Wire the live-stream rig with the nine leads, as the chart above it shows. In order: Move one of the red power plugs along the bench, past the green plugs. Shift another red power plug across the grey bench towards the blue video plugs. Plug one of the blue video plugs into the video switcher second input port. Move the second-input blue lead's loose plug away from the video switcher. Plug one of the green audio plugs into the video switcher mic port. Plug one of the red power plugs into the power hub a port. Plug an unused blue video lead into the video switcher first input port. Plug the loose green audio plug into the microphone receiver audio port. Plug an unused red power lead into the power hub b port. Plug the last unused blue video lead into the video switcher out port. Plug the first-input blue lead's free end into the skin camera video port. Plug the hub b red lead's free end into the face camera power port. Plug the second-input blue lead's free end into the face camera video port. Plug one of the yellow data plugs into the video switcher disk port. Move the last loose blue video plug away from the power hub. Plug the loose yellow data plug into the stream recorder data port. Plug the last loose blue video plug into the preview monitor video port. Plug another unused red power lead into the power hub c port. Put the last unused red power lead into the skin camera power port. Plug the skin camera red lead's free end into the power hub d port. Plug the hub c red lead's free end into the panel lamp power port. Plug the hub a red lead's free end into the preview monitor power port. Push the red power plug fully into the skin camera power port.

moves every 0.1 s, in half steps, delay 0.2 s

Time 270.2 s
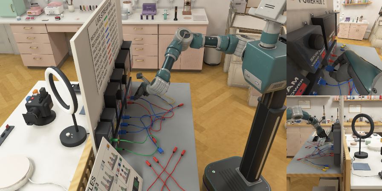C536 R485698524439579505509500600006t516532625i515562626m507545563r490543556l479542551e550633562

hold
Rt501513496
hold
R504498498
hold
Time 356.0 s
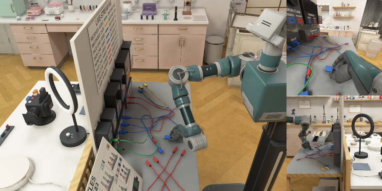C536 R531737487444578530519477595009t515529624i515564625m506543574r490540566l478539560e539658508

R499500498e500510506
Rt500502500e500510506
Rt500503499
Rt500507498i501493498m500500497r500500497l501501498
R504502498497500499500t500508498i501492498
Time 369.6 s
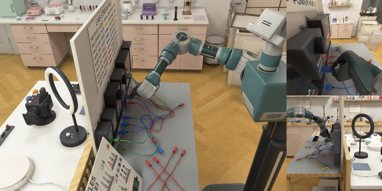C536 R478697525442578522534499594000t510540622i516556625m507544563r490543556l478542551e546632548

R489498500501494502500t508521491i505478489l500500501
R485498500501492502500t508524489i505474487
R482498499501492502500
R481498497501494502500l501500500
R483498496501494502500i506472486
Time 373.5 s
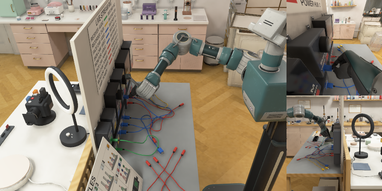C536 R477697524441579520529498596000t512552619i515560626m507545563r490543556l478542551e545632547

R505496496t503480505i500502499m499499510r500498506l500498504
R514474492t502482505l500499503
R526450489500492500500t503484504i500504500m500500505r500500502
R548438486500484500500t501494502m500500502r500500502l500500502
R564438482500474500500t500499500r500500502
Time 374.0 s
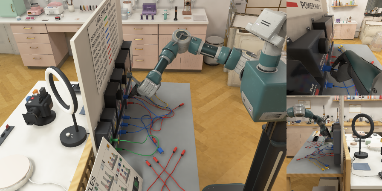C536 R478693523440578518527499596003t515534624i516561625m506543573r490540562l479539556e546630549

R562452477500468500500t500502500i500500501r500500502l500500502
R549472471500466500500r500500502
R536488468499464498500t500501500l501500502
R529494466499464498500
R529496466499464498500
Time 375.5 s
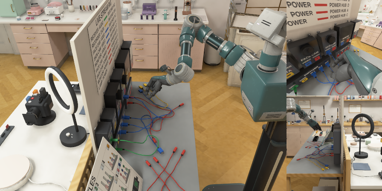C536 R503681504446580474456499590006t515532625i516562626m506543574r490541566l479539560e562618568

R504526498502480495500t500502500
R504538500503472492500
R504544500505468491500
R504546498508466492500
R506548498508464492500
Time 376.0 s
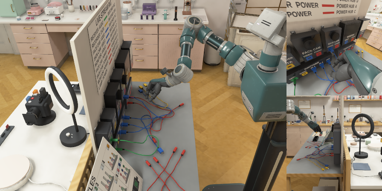C536 R503687504454583467442500582003t515533625i516560626m506543574r490541566l479539560e564621572

R506548498508464492500
R504548498508466492500e516538528
R503548497508466492500e513542525
R503548497508464494500e514540524
R503546497509464496500e513538521
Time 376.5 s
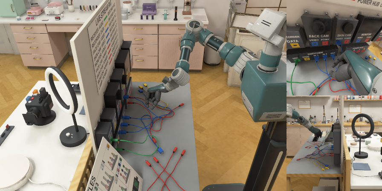C536 R504699504470588462421500561003t515534625i516560626m506543574r490541566l479539560e567628578

R505548496509466496500e509540516
R505546496509466496500e507534512
R505548496509464496500e505528507
R505550496510466498500e502528504
R505550491510470498500e500536504
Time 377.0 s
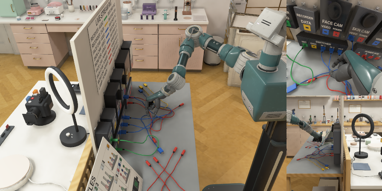C536 R506714503489592463404500529003t515534625i516560626m506543574r490541566l479539560e569638583

R503552486506480500500e489534494
R501550482e481528486
R501530487500498500500e487516490
R501510493e497508499
hold
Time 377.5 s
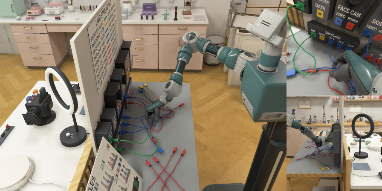C536 R506727501496594467401500511003t515534625i516560626m506543574r490541566l479539560e567646582

hold
R502512488
R500528478
R500536478
R500534485
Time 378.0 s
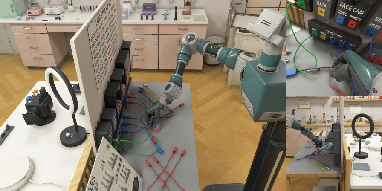C536 R506730499496594467401500511003t515534625i516560626m506543574r490541566l479539560e566647581

R502530490
R502524495
R502512499
hold
hold
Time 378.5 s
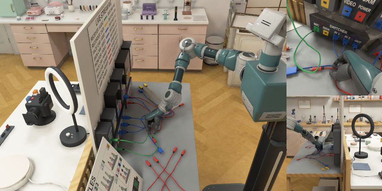C536 R506738497497594467401500511003t515534625i516560626m506543574r490541566l479539560e563653577

hold
hold
Rt500502500i500496500
Rt499505500i500493500
hold
Rt500505500i501492499
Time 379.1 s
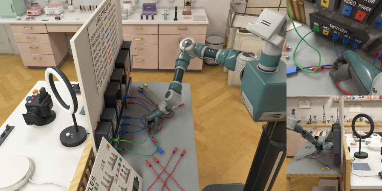C536 R506738497497594467401500511002t515534625i516560626m506543574r490541566l479539560e563654577

Rt500505500i501493498
R503498497t500505500i501494498
R507498497t500507500
R526500496498506501500t500507499
R547500493496512502500t501508499
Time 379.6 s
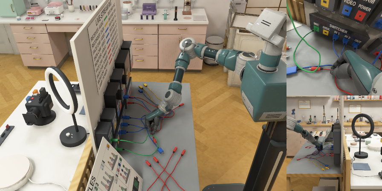C536 R506738497496594467401500511000t515540625i517550625m506543574r490541566l479539560e563653577

R566500492494518502500
R574500486492520501500
R560498473490514502500e530564516
R536498472494506500500t502511497l500500499e550602516
R516500498499506498500t502516495i502490496m500500497r500500498l500500498e571612520
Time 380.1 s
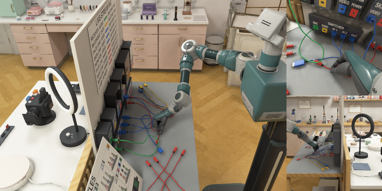C536 R518737495491593463403500522000t514541626i516552626m506543574r490541566l479539560e566659580

R508500520502506499500t503521493i503485494r500500497l500500497e570582518
R505500517m500500497l501500497e541538511
R503500503500502500500t501499499i499499500m500500497r500500497
Ri498499500m500500499r500500499l500500499
Rt500497499m500500501r500500501l500500501
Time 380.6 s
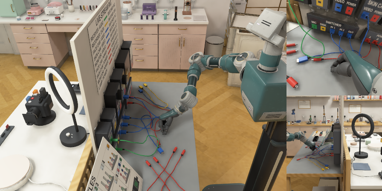C536 R523737495490592462404501528000t514545625i519554626m506544571r490541563l479539557e580680584

R502498499t501503498i501495498r500500502l500500502
Rt501506498i501493498l500500501
Rt501509497i501492497m500500497r499501498l500501498
Rt501506498i500495498
Rt501505498i501496498
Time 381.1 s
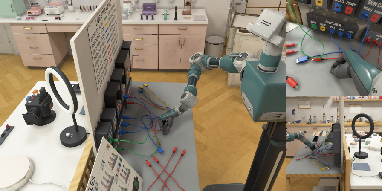C536 R523737495490592462404501528000t514541624i517553626m506544572r490540564l479539558e580680584

R503500497i501496499r500500499
Ri501496499
R503500497
Rt501504499
hold
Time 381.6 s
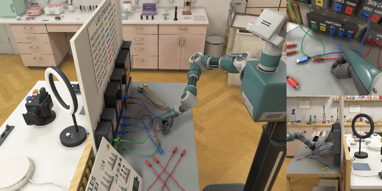C536 R523737495490592462404501528000t514542624i517553626m506544568r490541561l479540555e580680584

hold
R497486499500490500500t501503498i500498499
R491472499500480500500t501495499i500505500m500500502r500500502l500500501
R487464501498474501500t501487500i499513501m500500505l500500502
R487464501496470500500t501484500i499515500m500500506
R486468502492468501500m500500502r500500502l500500502
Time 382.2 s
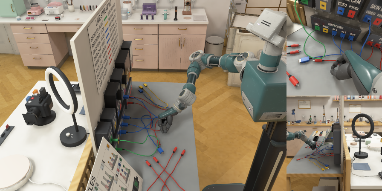C536 R523735495492592461402501521000t514541624i517553626m506544569r490541561l478540555e580677585

R487470501488468503500t500494500i499505499m500500502r500500502
R487472501487468501500i499502500r500500502
R487474501488468498500m500500501r500500502l501500501
R489476500488472498500t500501500
R491480499488476498500r500499501e498470505
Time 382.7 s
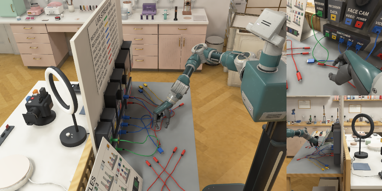C536 R519726495505588453401501490015t515525624i515568626m506544574r490541565l478540558e583668590

R496488500494486500500l500499501e497476503
R499494498e498490501
hold
Rt500500501
hold
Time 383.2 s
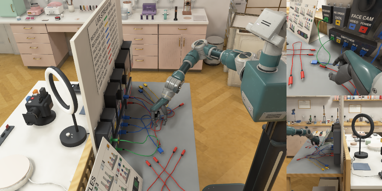C536 R517722495512585449403500476015t515526624i515568626m506544574r490540566l478539560e583662591

hold
Rt500499500i499502500
Rt500491501i499511502
Rt500478502i499525501
Rt500468500i500533498
Rt500470497i501527495
Ri501515496
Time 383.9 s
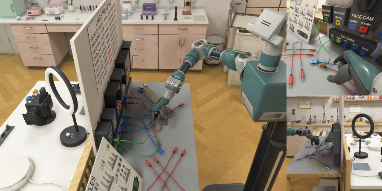C536 R517722495512585449403500476029t515517626i514580628m506544574r490540566l478539560e583662591

hold
Ri500501500
hold
hold
R492514480500496500500t501503501i500496501
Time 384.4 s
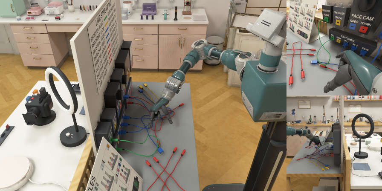C536 R517722495512585449403500476072t515488623i515607623m506544574r490540566l478539560e583663591

R481528460500492500500t501509501i500491502
R479534455500490500500t500511501i500489501
R484528461500492500500t500512501i500487499
R493516477t500510497i500487492
R499504492t500511491i500486485
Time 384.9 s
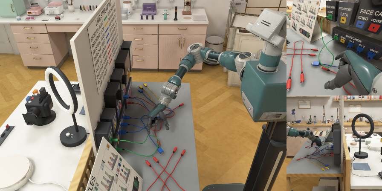C536 R513728488516585449404500471057t515497624i515596625m506544574r490540566l478539560e576666587

Rt501513484i501488485
Rt500510485i501490490
Rt501510490i502490496
Rt501512496i501491499
Ri500495500
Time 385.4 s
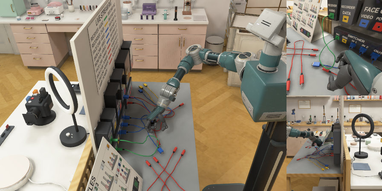C536 R512729487516585449405500470029t516515609i516575608m506544574r490540566l478539560e574667585

Rt501510499i500495500
Rt500501500i500499500
Rt500496499i501496498m500500499r500500499l501500499
Rt500498500i500497500m500499500r500501500l501500500
Rt500502500m500499500r500501500
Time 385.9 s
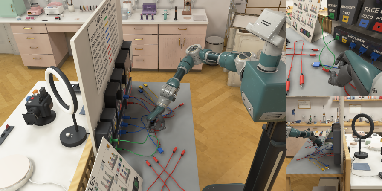C536 R512729487516585449405500470013t517527606i517567608m506544574r490540566l478539560e574667585

Ri500499501m500500501
Rt500503500m500501500
R502500495t500502499i500496499m500501499r500500499l500500499
R504502490500502500500t501500500i500499500m500501500r500499500l499500500
R505504487500504500500t500501500i500499500l499500500
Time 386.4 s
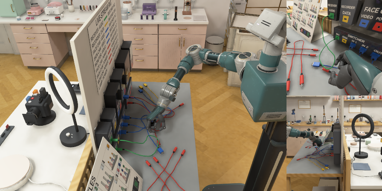C536 R512729487516585449405500470011t517528606i518565608m506543574r490541566l479539559e574667585

Ri500501500m500500501l500500501
Ri500501500
R501498497
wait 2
R503520501500504500500
R502538506500508500500
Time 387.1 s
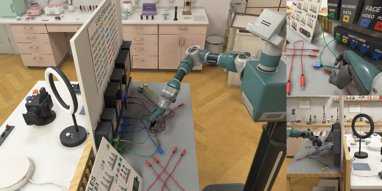C536 R513730485515585449404500472009t517530606i518564608m506544574r490540566l479539560e573669584

R504548505500508500500
R503544501501506502500
R502536499
R502526499
R503514497
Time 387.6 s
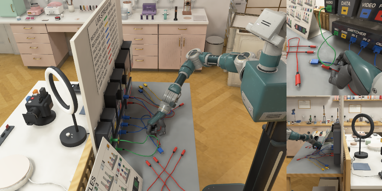C536 R513737486513585448403500476009t517530606i518564608m506544574r490540566l479539560e575674583

R503504492
R505500487
R507500480
R506500478
R507500480
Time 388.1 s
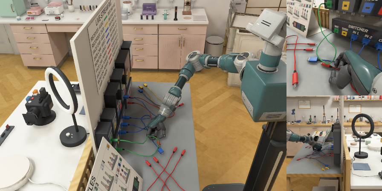C536 R513742485512585448403500477009t517530606i518564608m506544574r490540566l479539560e575677582

R507500480
R507500480
R506500482
R505502487
R505504491
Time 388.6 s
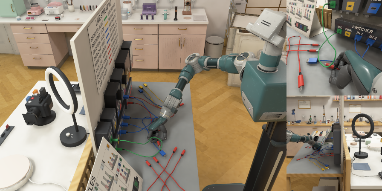C536 R514742480512585448403500477009t517530606i518564608m506544574r490540566l479539560e573679580

R502504495
hold
R503504497
Ri499500501
Rt500500501
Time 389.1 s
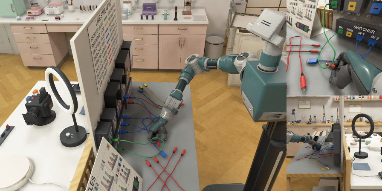C536 R514742479512585448403500477009t517530606i518564607m506544574r490540566l479539560e573680579

R503500497
R503480497
R502454499
R498438512
R497440525i500500499
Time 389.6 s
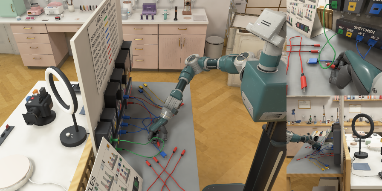C536 R515741478512585448403500477009t517530607i517564608m506544574r490540566l479539560e573680579

R494458537
R493480540
R496494526
hold
hold
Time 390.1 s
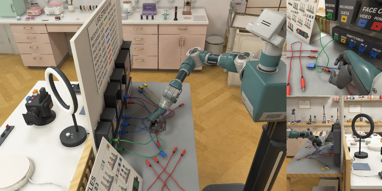C536 R513729486512585449403500477009t517530607i518564608m506544574r490540566l479539560e575671585

hold
R497520497500494500500e492494497
R493540499500486500500
R492550497500486500500
R495548498500490500500
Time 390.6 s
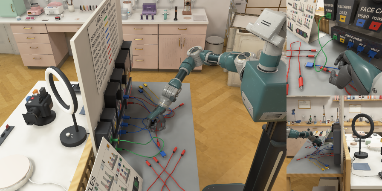C536 R512730487513585449403500475009t517530607i518564608m506544574r490540566l479539560e575670585

R499540498500494500500
R502528499
R504514494
R505506491
R509504485
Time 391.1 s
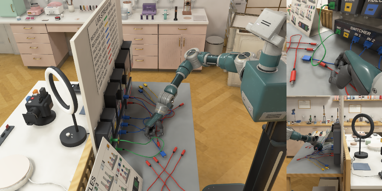C536 R510741487517585450405500467009t517530607i518564608m506544574r490540566l479539560e572672582

R510504478
R512504476i500500501
R512504476l501500499
R514504477
R514506477
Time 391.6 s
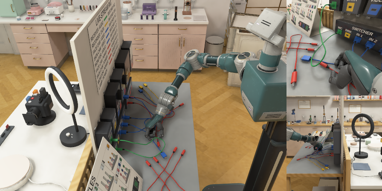C536 R511741484516585450405499468009t517530607i518564607m506544574r490540566l478539560e571674580

R513506479
R512506482
R510508487
R508508492i499501501
R507508495i499502502
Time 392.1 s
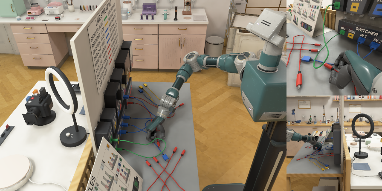C536 R512742481517585450405499468009t517530607i518563607m506544574r490540566l479539559e571676579

Rr500501500
Rl500500501
hold
R507506495i499503503
R505498496
R502488495501500497500
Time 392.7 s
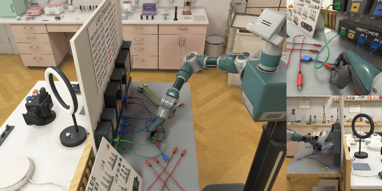C536 R513742480516585450405499468009t517530607i518563607m506544574r490540566l479539560e571676579

R505482491501506497500
R508480488500514500500i500501500
R512488486500520500500i500499498
R512496486500522500500i500498498
R510506487500516500500
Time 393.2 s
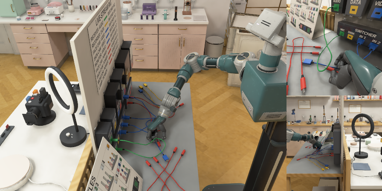C536 R513739478514585449403500474010t517530607i517566609m506544574r490540566l479539560e571677579

R505512491501508502500
R502516495
R502516499
R502510499
R502506499
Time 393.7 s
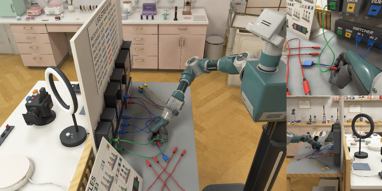C536 R514741476509585448401500483009t517530607i517565608m506544574r490540566l479539560e573683577

R504504498
Rl500500499
hold
hold
hold
